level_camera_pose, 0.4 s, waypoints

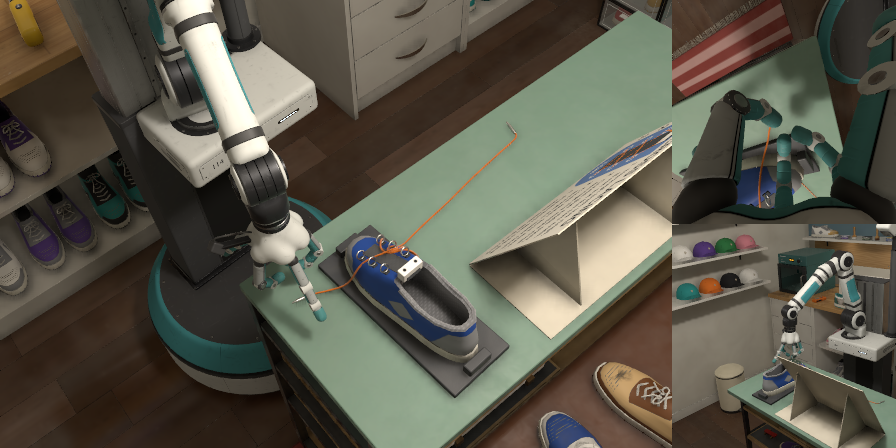R -173 1061 658, 3 100 -3, 64 1 77, 18, tips 0 -17 133, 112 -36 129, 10 14 132, -10 14 133, -108 -35 133. Base. Camera 1114, -7 81 58, 100 8 0
R457765414503600497564501577018t500500500i500500500m500500500r500500500l500500500 B500500500

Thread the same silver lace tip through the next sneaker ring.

R458766415503600496515503599019t500501500r499500500l496499495
